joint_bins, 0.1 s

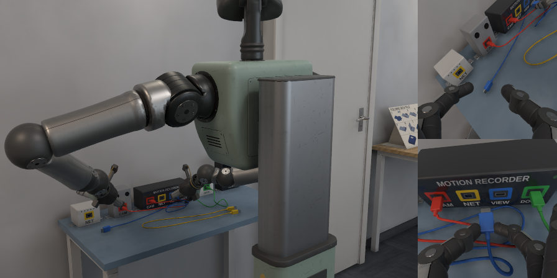R joints 19 28 -56 96 19 -50 133, 629 -105 834, 80 7 -60, 6 -100 -4, 12, tips 0 -16 143, 23 87 141, 0 14 145, -23 44 153. L joints 28 79 -70 123 3 -16 126, 513 246 932, 71 -45 -54, -69 -60 -40, 35, tips 0 27 144, 23 -102 129, 0 -26 146, -23 -102 129. Torso joints 799. Base. Camera -816 796 1423, 79 -58 -20, -60 -80 -1

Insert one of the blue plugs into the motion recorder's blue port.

129 126 130 124 125 129 128 0 128 128 128 128 128 128 128 128 128 128 128 128 127 129 128 130 129 123 131 72 128 128 128 128 128 128 128 128 128 128 128 128 128 128 128 128
